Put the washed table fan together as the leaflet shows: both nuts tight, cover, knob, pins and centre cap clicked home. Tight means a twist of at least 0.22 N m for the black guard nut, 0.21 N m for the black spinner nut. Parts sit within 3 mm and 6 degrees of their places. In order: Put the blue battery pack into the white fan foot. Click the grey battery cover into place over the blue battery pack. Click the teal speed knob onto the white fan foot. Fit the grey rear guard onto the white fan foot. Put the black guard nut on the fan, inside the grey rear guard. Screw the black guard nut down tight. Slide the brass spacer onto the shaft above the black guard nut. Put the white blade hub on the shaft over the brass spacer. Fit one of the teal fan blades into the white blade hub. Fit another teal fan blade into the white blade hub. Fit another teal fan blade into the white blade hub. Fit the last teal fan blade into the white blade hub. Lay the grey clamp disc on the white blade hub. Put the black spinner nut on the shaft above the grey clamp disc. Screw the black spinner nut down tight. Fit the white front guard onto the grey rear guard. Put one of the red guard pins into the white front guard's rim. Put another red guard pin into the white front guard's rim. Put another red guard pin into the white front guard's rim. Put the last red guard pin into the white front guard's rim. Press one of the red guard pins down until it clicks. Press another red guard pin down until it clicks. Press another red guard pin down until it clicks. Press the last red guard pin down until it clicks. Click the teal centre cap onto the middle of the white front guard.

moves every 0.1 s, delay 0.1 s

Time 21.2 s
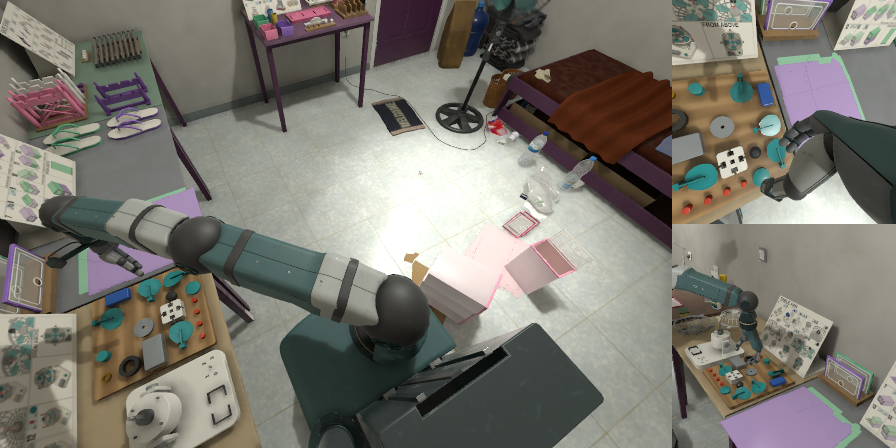C558 R363674322549582469430558542054t515512624i521581625m504581625e444601303 E472558

hold
hold
E505500
E520501
E544503
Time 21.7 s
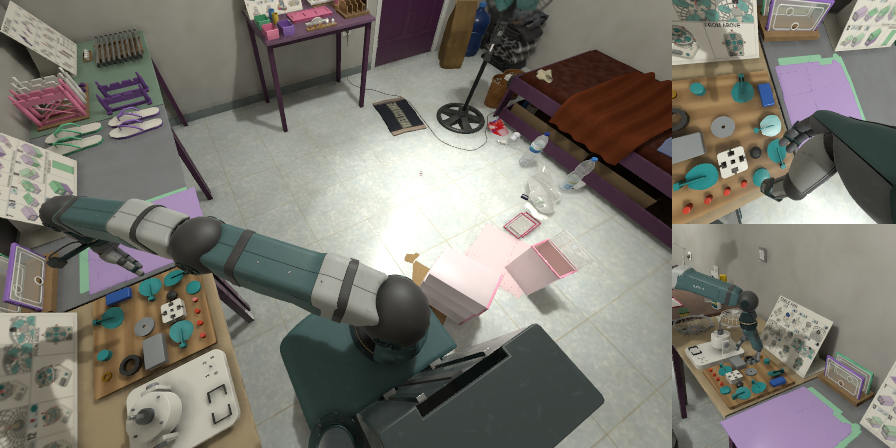C558 R364674323549582469430558543054t515512624i521581625m504581625e444602304 E472558

E572505
E600506
E625508
E645509
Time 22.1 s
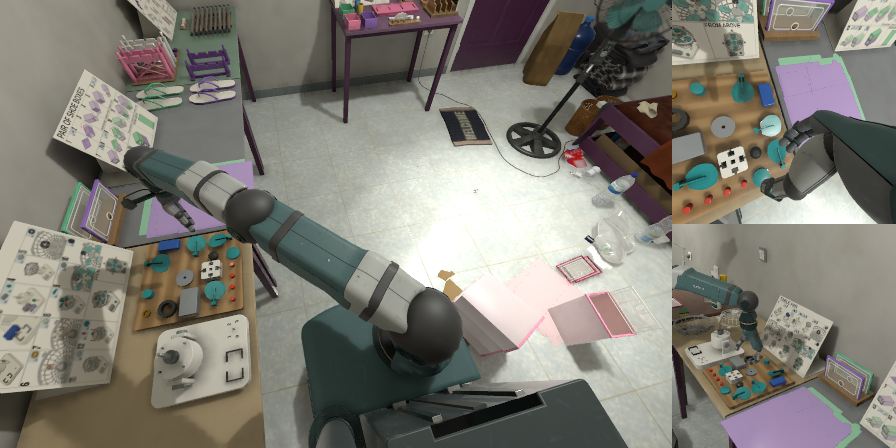C559 R398674361537582456447558562054t515512624i521581625m504581625e469601318 E490559

E661510
E670510
E675511
E672511
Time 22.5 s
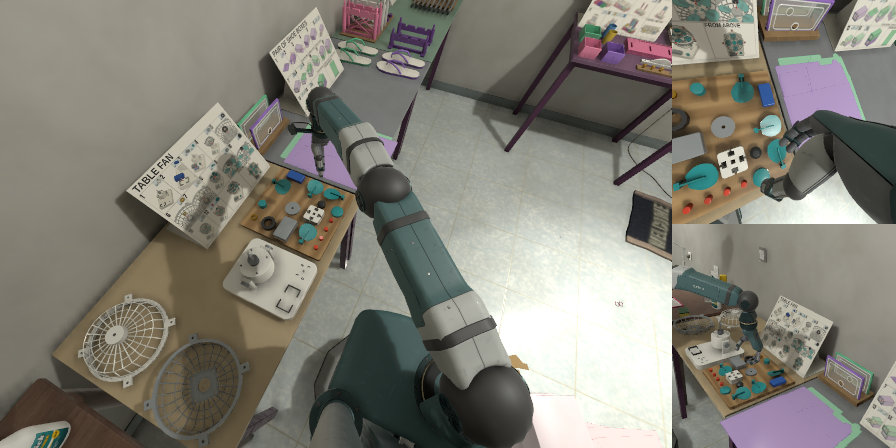C561 R503673397501582442498558582054t515512624i521581625m504581625e531600319 E529561

E664510
E651509
E631508
E608507
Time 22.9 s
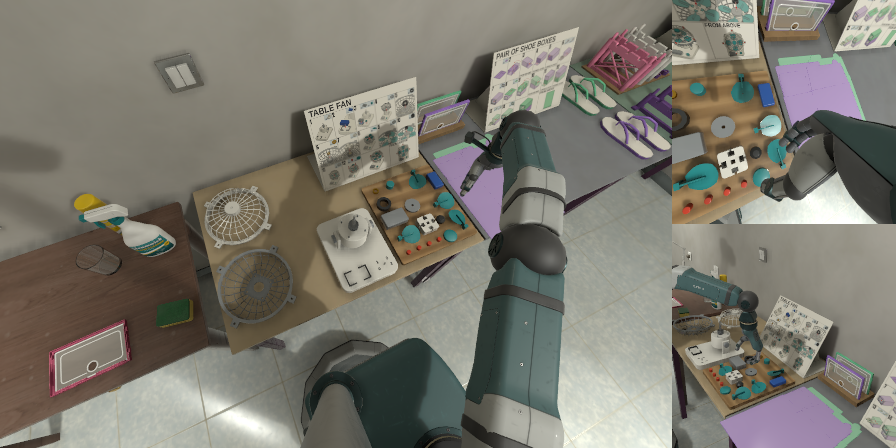C564 R609672358463582456551558564054t515512624i521581625m504581625e579600280 E569564

E580505
E550503
hold
hold
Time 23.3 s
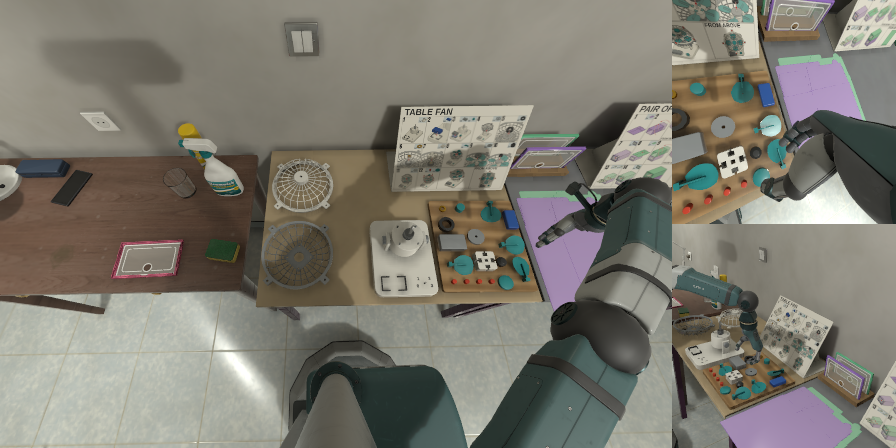C565 R644672315451582470569558543054t515512624i521581625m504581625e590599252 E589565

hold
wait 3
Rt500498500i500502500m500502500
Rt500486500i500514500m500514500
Rm500513500
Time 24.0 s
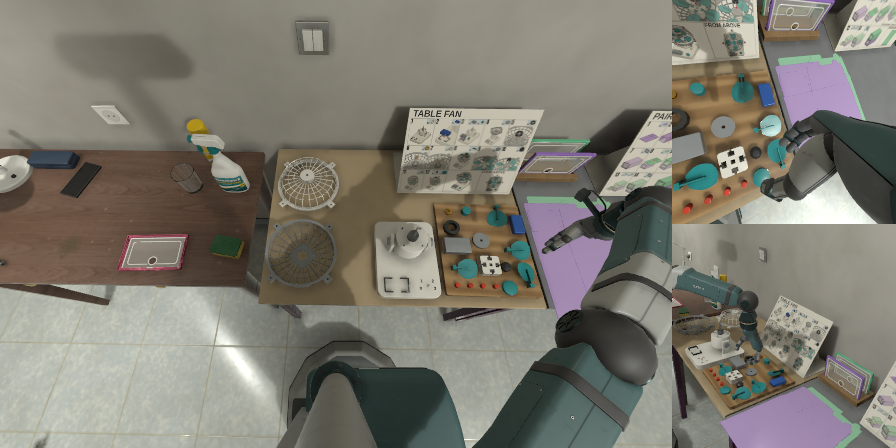C565 R645672312450582471570558542055t515512624i521581625m504582625e591599250 E590565

Rt500490500
hold
hold
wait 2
B502500500
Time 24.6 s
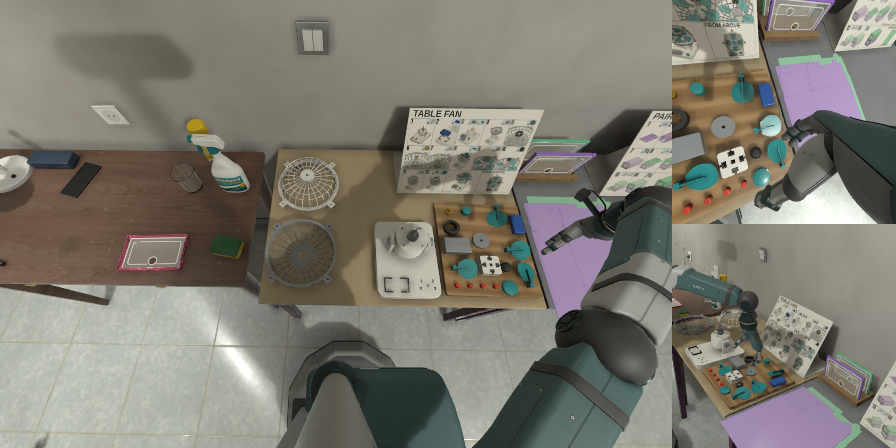C565 R645672312450582471570558542081t515499624i521595626m504594625e591599250 E590565

B510500500
B523500500
B537500500
B548500500
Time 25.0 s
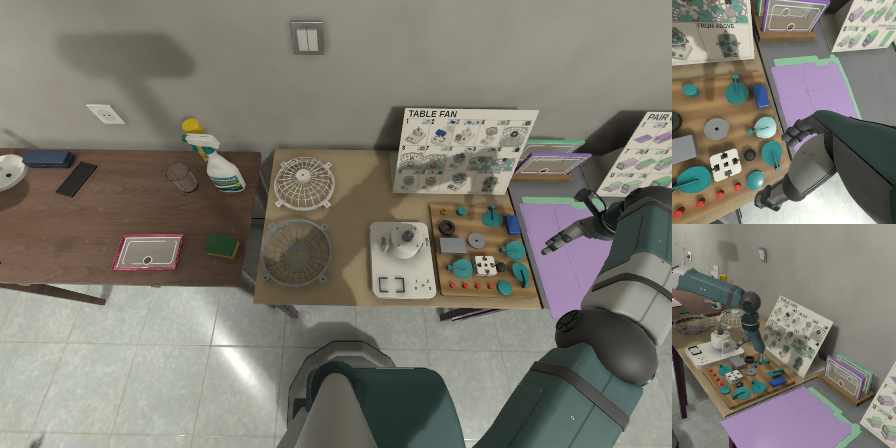C565 R646671312450582471570557542081t515499624i521595626m504594625e589599250 E590565

B556500500
B560500500
B561500500
B557500500
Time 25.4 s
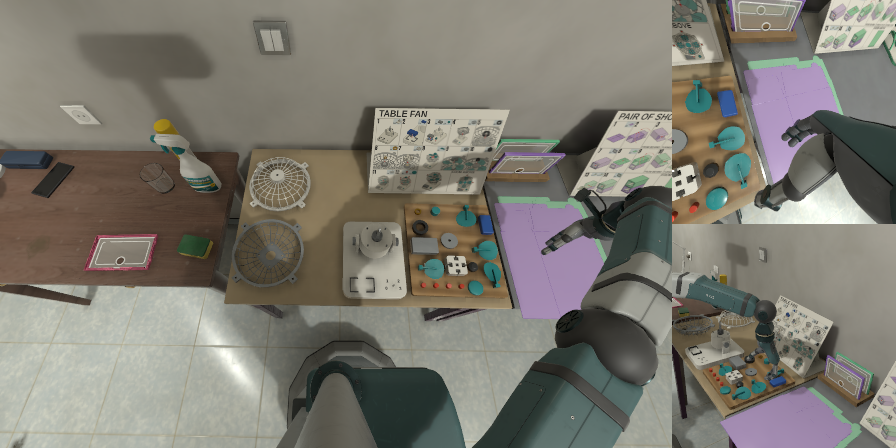C565 R645672312450582471570558542081t515499624i521595626m504594625e587599250 E590565

B550500500
B539500500
B526500500
B512500501
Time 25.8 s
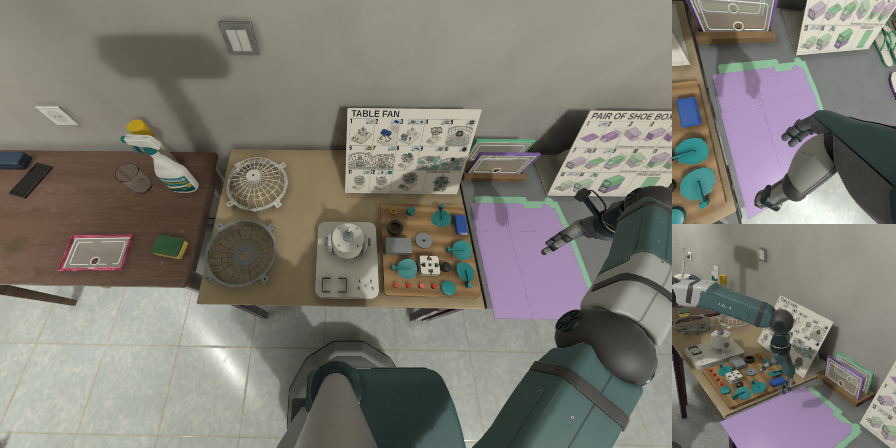C565 R645672312450582471570558542081t515499624i521595626m504594625e589599250 E590565

B503500508
B499500523
R499500501 B499500541
R499500502 B500500556
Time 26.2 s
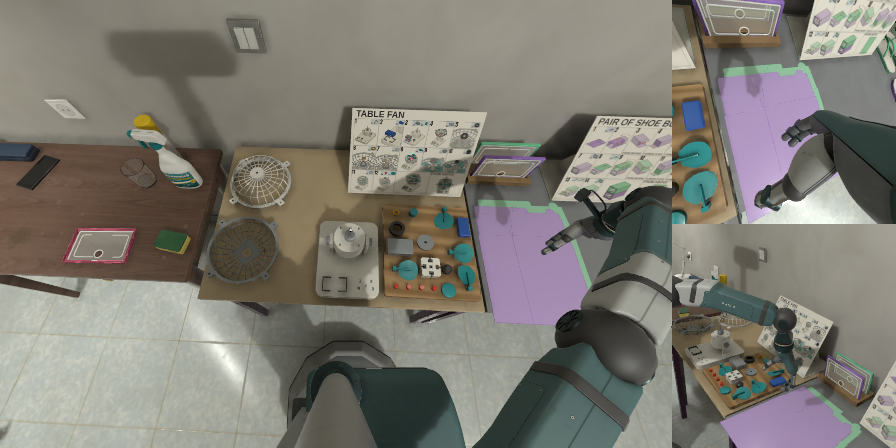C565 R645672313450582471570558542081t515499624i521595626m504594625e591599249 E590565

B500500564
B500500566
R499500499 B500500562
B500500553
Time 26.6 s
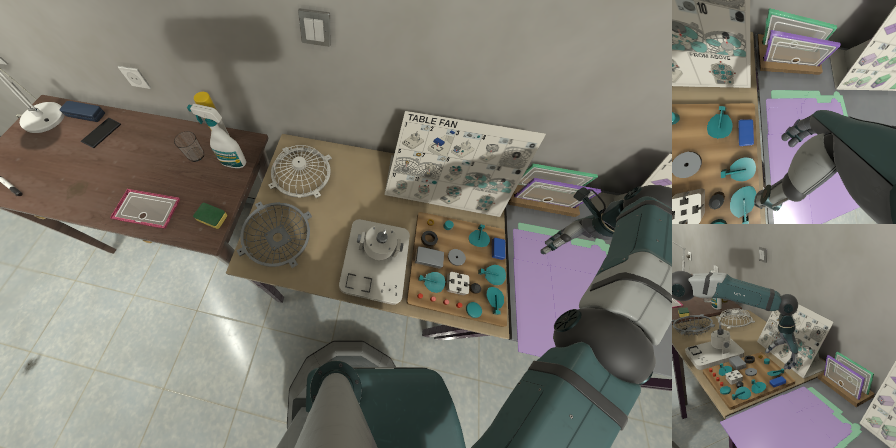C565 R645672313450582471570558542081t515499624i521595626m504594625e592600248 E590565

B500500538
R501499499 B500500520
hold
R502500498
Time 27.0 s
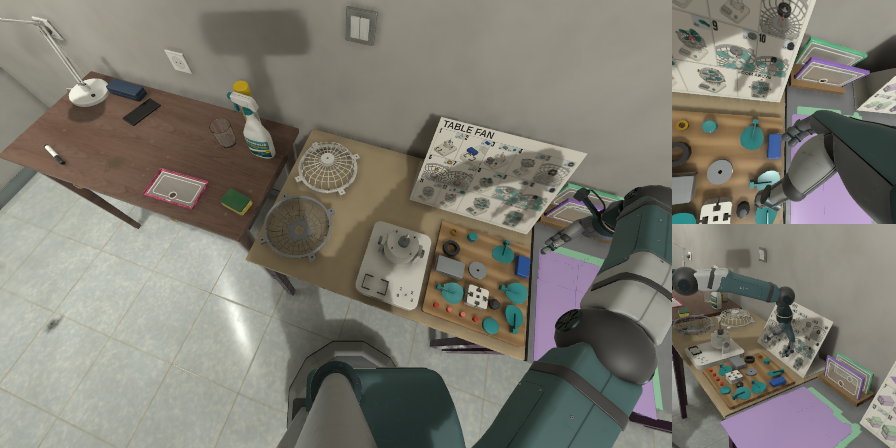C565 R645672313450582471570558542081t515499624i521595626m504594625e591599250 E590565

hold
hold
hold
R501503500502497498500
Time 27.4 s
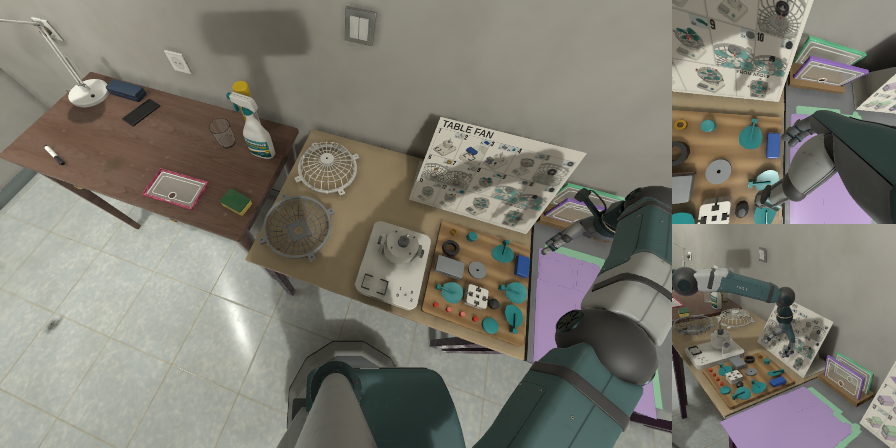C565 R645672312450582471570558542081t515499624i521595626m504594625e591599250 E590565

R501508499504494496500
R501514499506489492500
R502522499509484488500
R502528498511479483500
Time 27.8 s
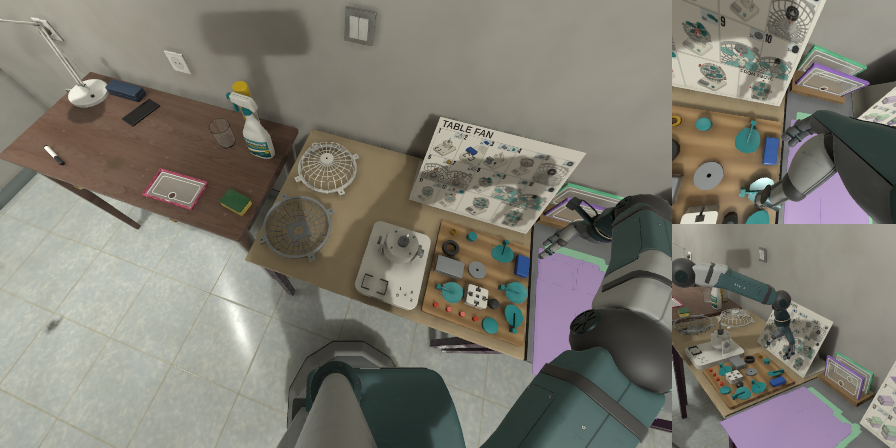C565 R646677312461587471569549554081t515499624i521595625m504595625e590592249 E590565

R502532497511476479500
R502535496510475477500
R501535496509476476500
R501532497507479477500
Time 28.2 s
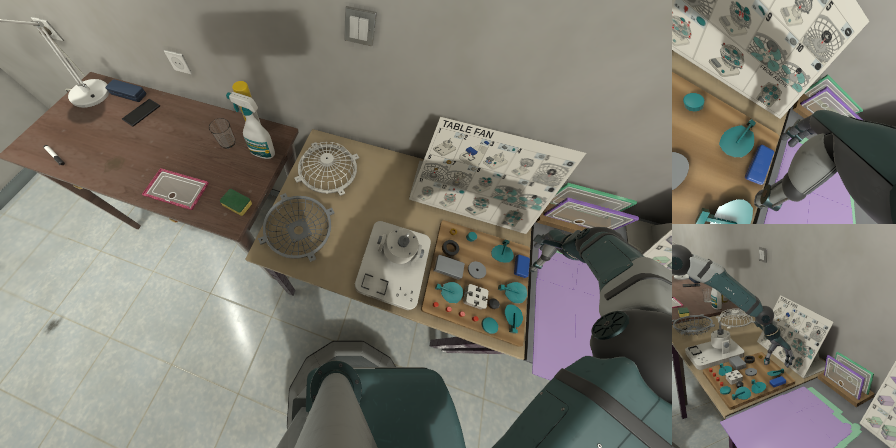C565 R649691311498598478555520581081t515499624i521595625m504595625e587581247 E590565

R501527497505483479500
R501520497503488485500
R501512498502493491500
R501505500501497496500
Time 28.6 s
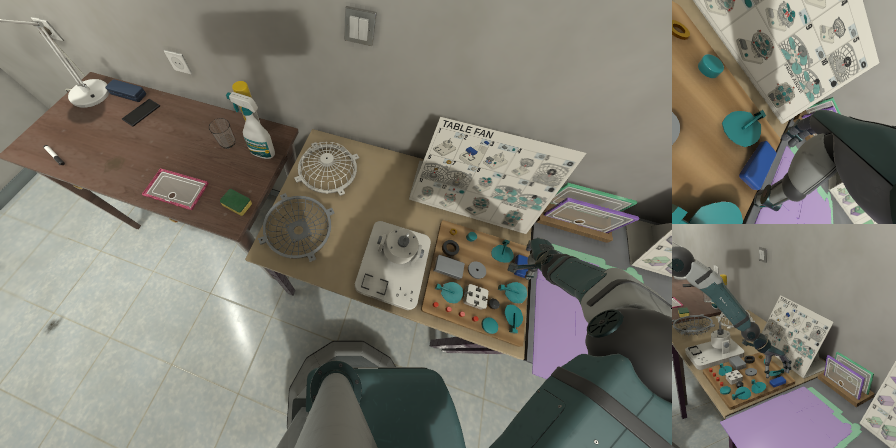C565 R650701311527595487538502593081t515499624i521595625m504595625e587583248 E590565

R500502500
hold
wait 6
R496500504501500500500t500497500i500502500m500503500
R490499510502500501500
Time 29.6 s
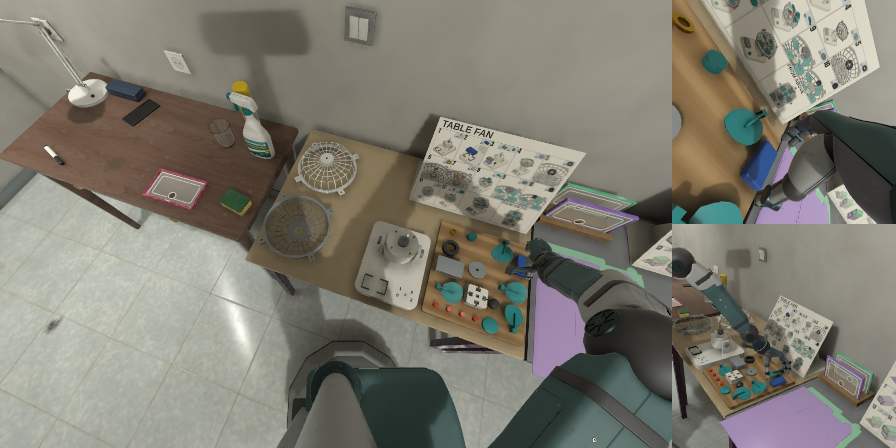C565 R650702311530595488537501593081t515499624i521595625m504595625e588584248 E590565

R480498520503500503500t500498500i500502500
R471497528504500504500
R462497535505500505500
R455496539505499506500
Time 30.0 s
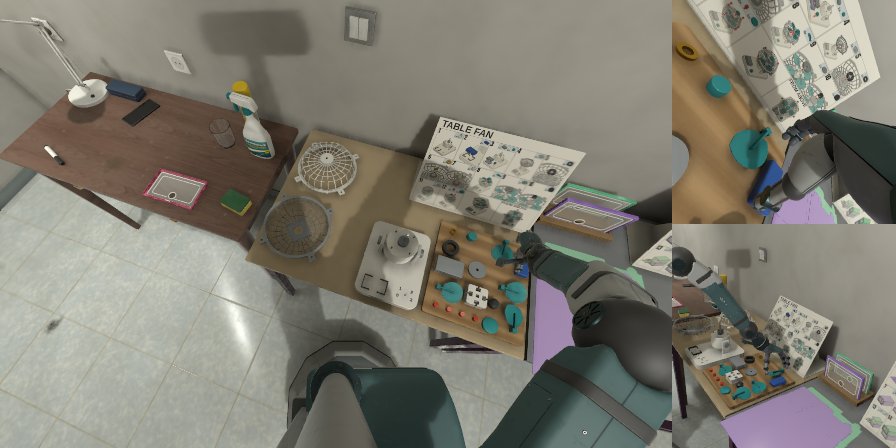C565 R643701318526596492537498593086t515496624i521597625m504597625e584583251 E590565

R451496539505499506500
R449496538506500507500
R447496536505500507500
R446496534505500507500
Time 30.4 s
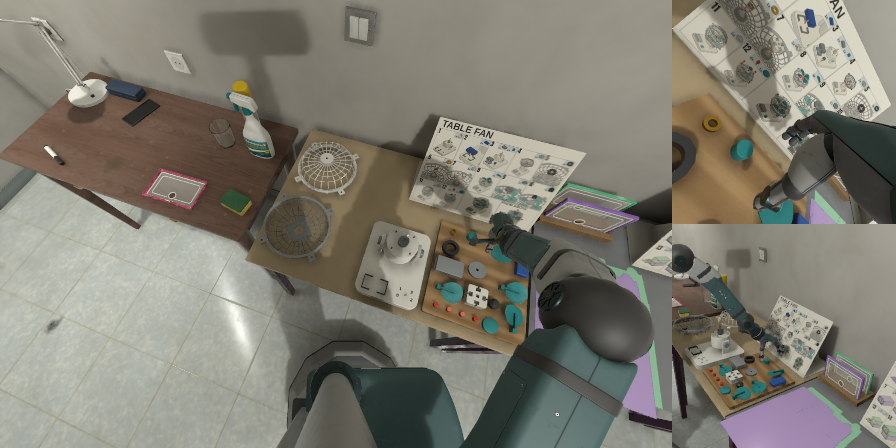C565 R623700335517598499537494593086t515496624i521597625m504597625e575583258 E590565

R444496531505500507500
R444496529504500508500
R449496525503500507500
R456497520503499506500
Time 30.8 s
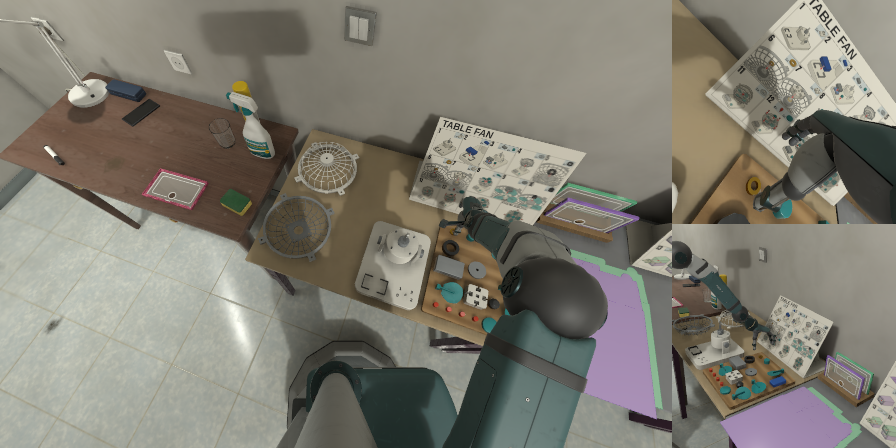C565 R600698348507600506537492592086t515496624i521597625m504597625e564582264 E590565

R468498513502499504500
R479499508502500503500
R490499504
R496500501
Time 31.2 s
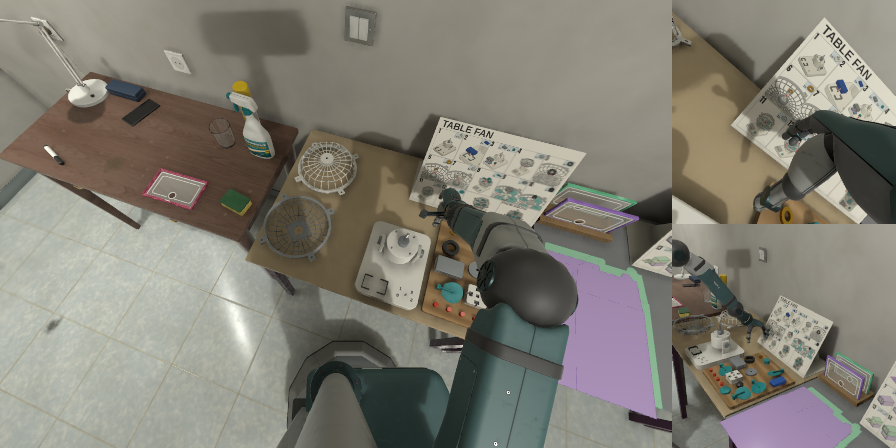C565 R586697355500600509537491592086t515496624i521597625m504597625e558582266 E590565

hold
hold
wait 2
B500500496
B500500484
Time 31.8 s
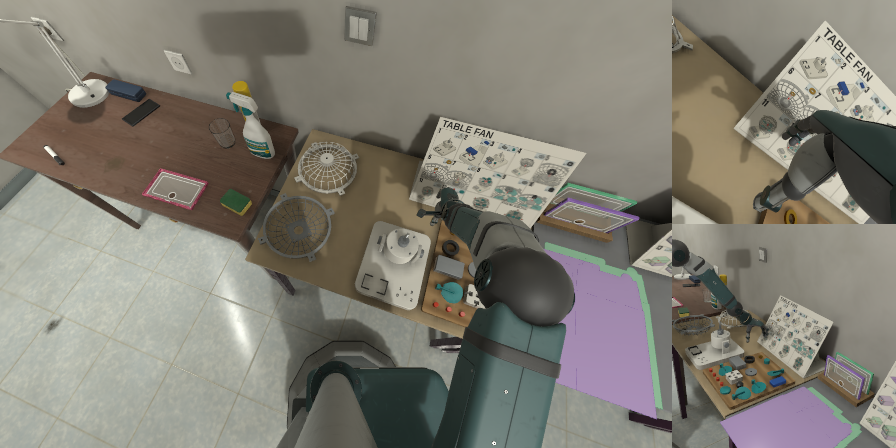C565 R584698355500600510538491592086t515496624i521597625m504597625e557582266 E590565

B500500466
R502499499 B500500450
B500500439
B500500433
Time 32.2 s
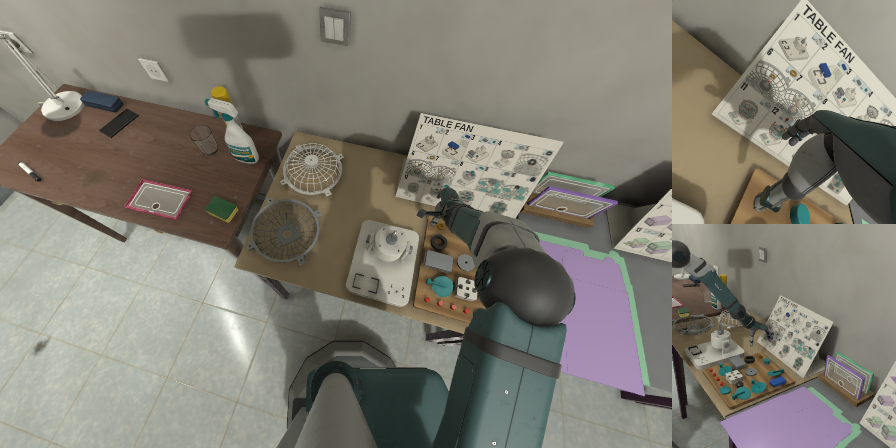C565 R585697355500600510538491592086t515496624i521597625m504597625e558582266 E590565

R500500499 B500500433
B500500440
R500500500 B500500451
B500500466
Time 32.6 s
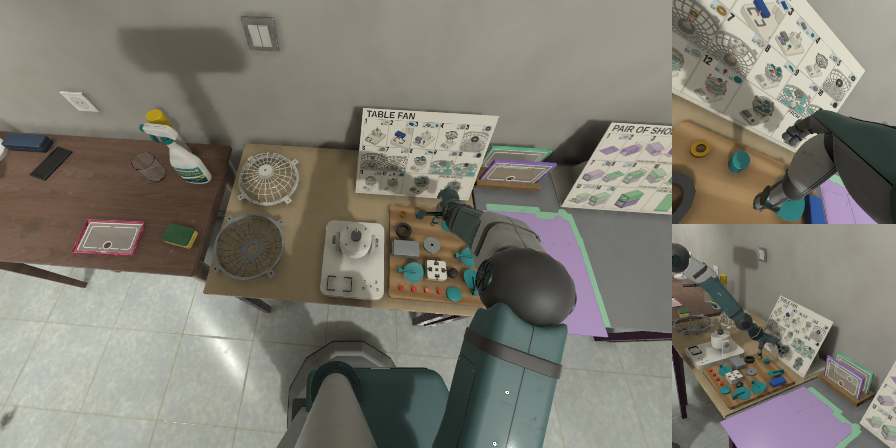C565 R585697355500600510538491592086t515496624i521597625m504597625e558582266 E590565

R499500500 B500500483
R499500500 B503500496
R499499500 B508500501
R500500500 B515500501
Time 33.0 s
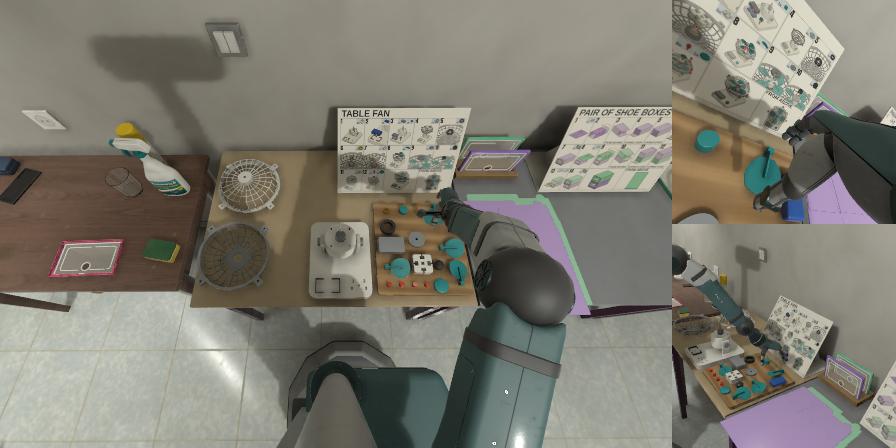C565 R585697355500600510538491592086t515496624i521597625m504597625e558582266 E590565

R501500500 B522500501
B528500501
B534500501
B541500500
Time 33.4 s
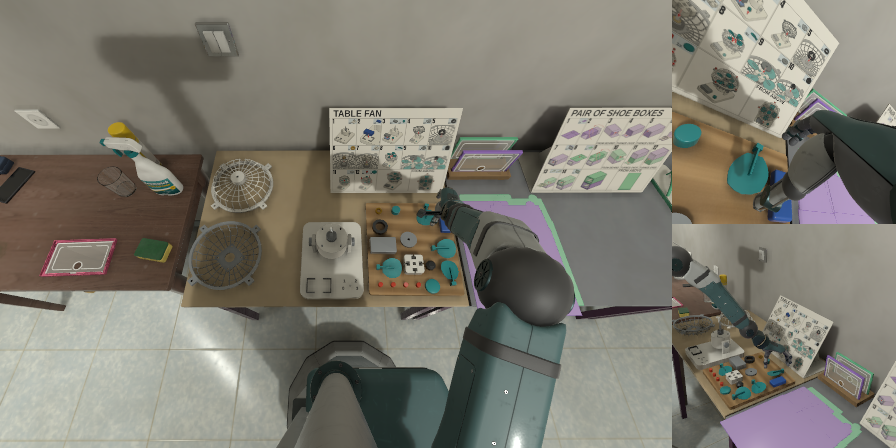C565 R584697355500600510538491592086t515496624i521597625m504597625e558582266 E590565

B547500500
B552500500
B556500500
B560500501
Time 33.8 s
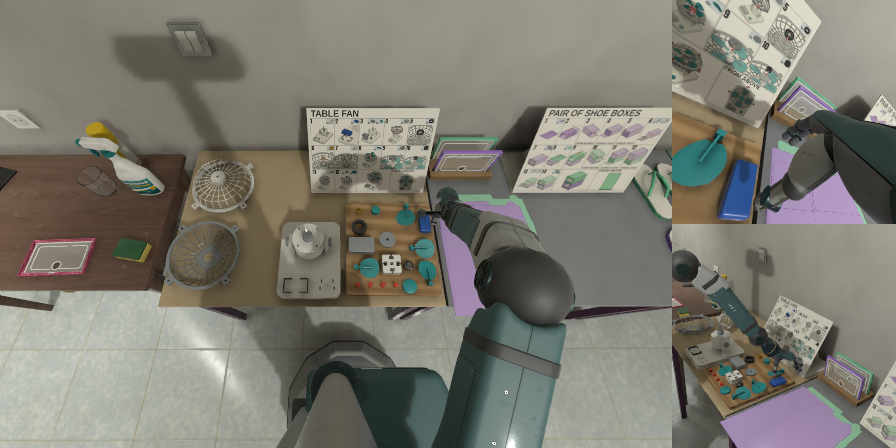C565 R584697355500600510538491592086t515496624i521597625m504597625e557582266 E590565

B564500501
B568500500
B570500500
B572500501
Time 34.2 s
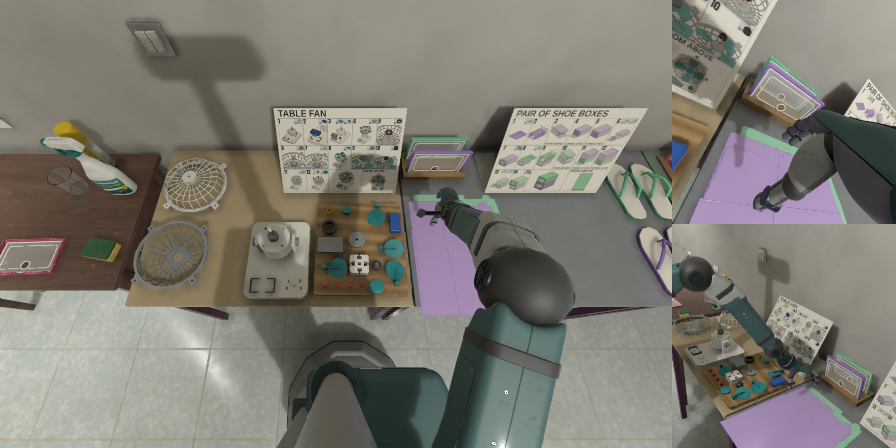C565 R584697355500600510538491592086t515496624i521597625m504597625e558582266 E590565

B573500501
B574500500
B575500500
B574500500
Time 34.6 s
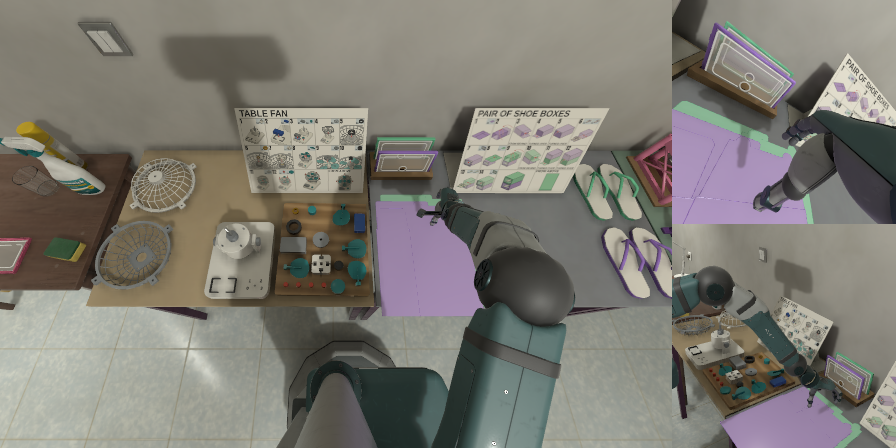C565 R584697355500600510538491592086t515496624i521597625m504597625e558582266 E590565

B572500501
B570500501
B568500501
B565500500
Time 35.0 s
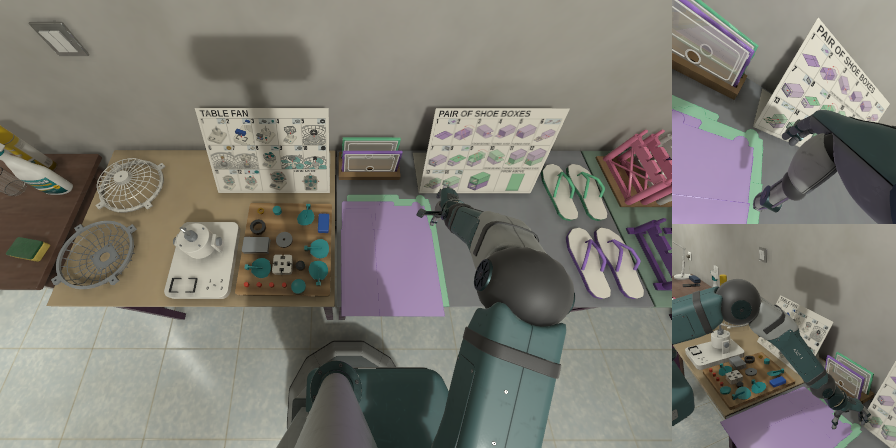C565 R584697355500600510538491592086t515496624i521597625m504597625e557582266 E590565

B561500500
B557500500
B553500500
B547500500
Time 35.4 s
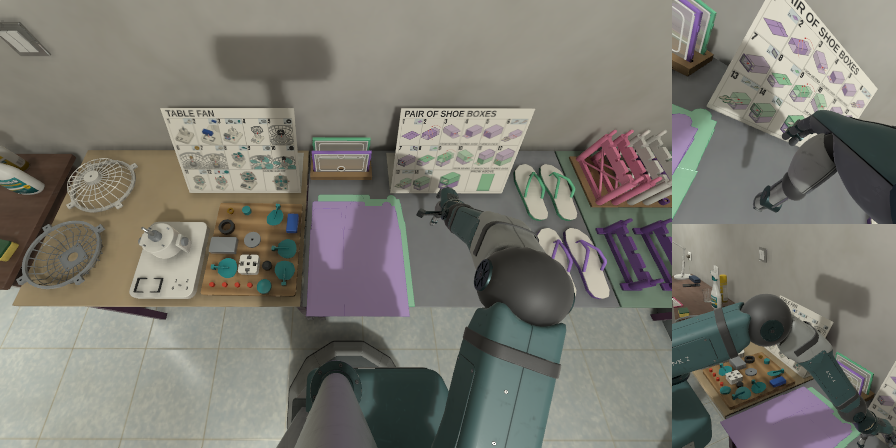C565 R584697355500600510538491592086t515496624i521597625m504597625e557582266 E590565

B541500500
B535500501
B530500501
B523500500
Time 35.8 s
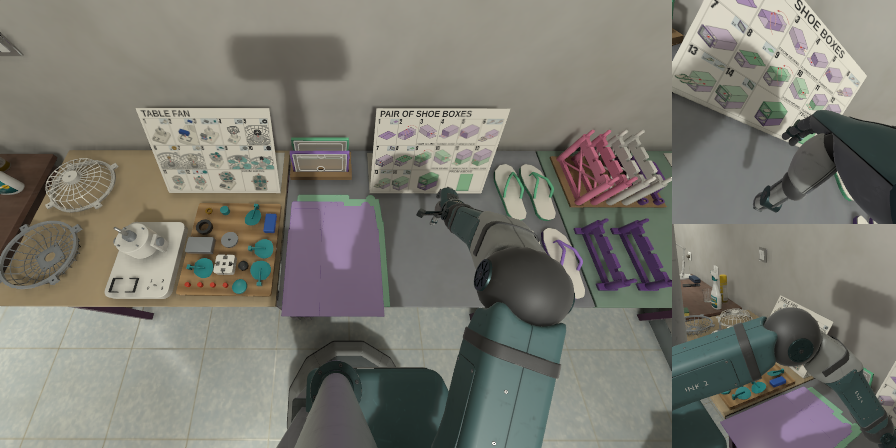C565 R584697355500600510538491592086t515496624i521597625m504597625e557582266 E590565

B516500500
B509500500
B503500503
B500500513
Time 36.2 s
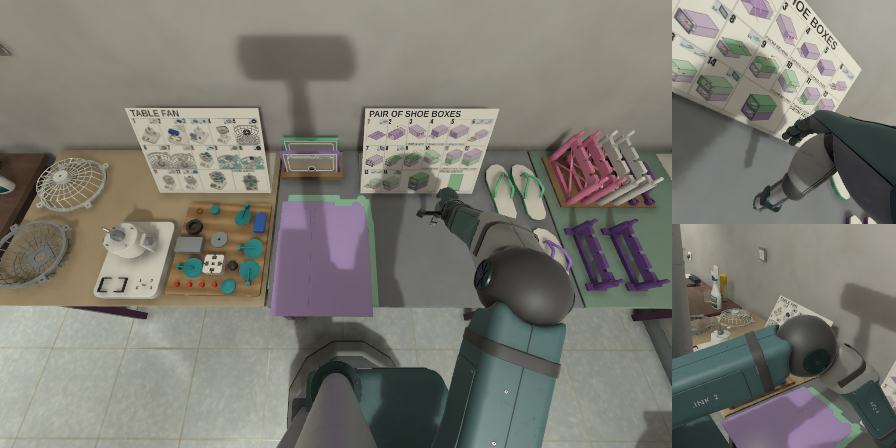C565 R584697355500600510538491592086t515496624i521597625m504597625e557582266 E590565

B500500530
R499500500 B500500547
R499500500 B500500559
B500500566
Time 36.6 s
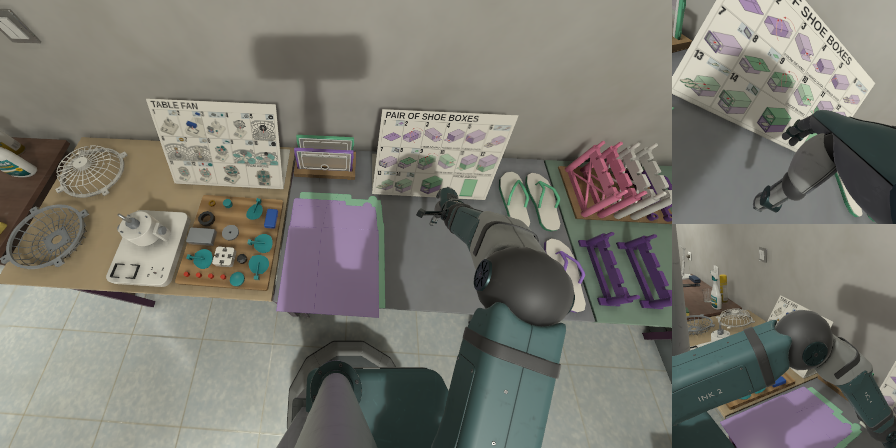C565 R584697355500600510538491592086t515496624i521597625m504597625e557582266 E590565

R499499500 B500500568
R500500500 B500500564
B500500554
B500500540
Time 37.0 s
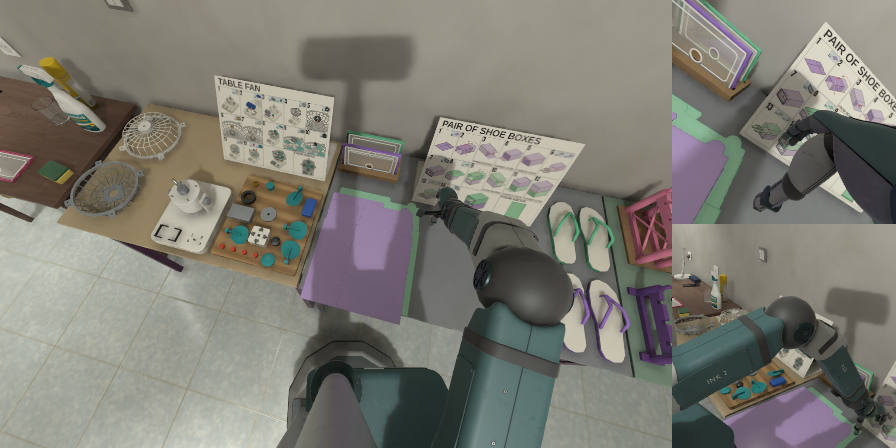C565 R584697355500600510537491592086t515496624i521597625m504597625e557582266 E590565

R501499499 B500500523
R501499499
R502500499
hold
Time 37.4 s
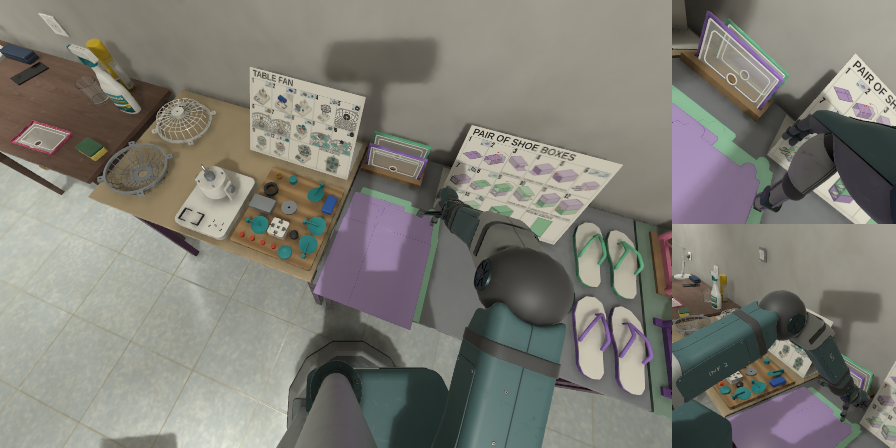C565 R584697355500600510537491592086t515496624i521597625m504597625e558582266 E590565

hold
hold
R494500502500500501500
R487501504501500502500
